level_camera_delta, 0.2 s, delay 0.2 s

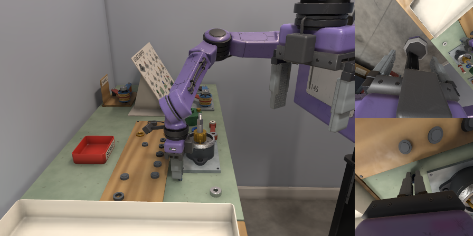R -13 483 692, 0 100 0, 20 0 98, 11. L 189 167 396, 0 100 0, -51 0 86, 94. Base. Camera 500, -1 41 91, 100 3 0

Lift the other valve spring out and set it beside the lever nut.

R500492500500500500514 L500500500 B500500500
